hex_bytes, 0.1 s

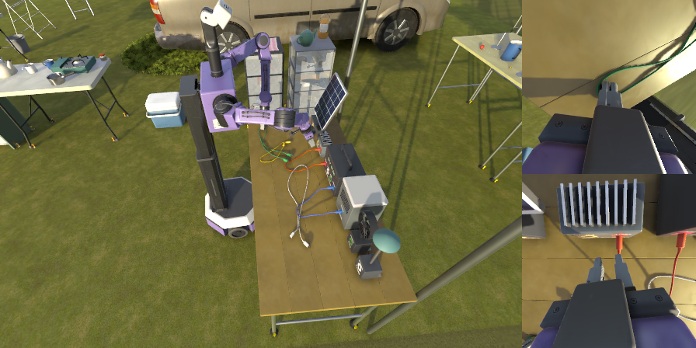R 266 1070 1176, 37 92 9, 23 0 -97, 24. L -37 1138 1428, -13 91 -39, -38 -41 -83, 2. Base. Camera 1154, -3 75 66, 100 4 0

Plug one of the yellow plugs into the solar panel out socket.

7637237C389380C697BF7800800800800800800F04800800800
